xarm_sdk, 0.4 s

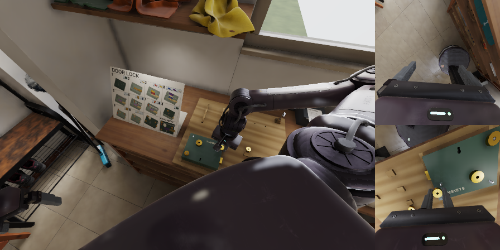R 280 -319 96, 0 0 -100, 90 44 0, 22. L 333 310 264, 0 0 -100, 0 -100 0, 110. Base. Head -30 56. Camera 115 -36 697, 49 -28 -83, -50 -86 0
right.set_servo_cartesian([280.2, -318.7, 95.8, -180.0, 0.2, 116.3])
right.set_gripper_position(172)
left.set_servo_cartesian([332.7, 310.4, 264.4, 180.0, 0.1, 0.0])
left.set_gripper_position(850)
base.move(0.0, 0.0, 0.0)
head.move(-30.2, 55.5)

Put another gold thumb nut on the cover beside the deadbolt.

right.set_servo_cartesian([287.0, -305.6, 89.9, -179.8, 0.2, 123.6])
right.set_gripper_position(94)
left.set_servo_cartesian([332.7, 310.5, 264.3, 179.9, 0.1, 0.0])
base.move(0.1, 0.1, 0.0)
head.move(-30.1, 55.5)
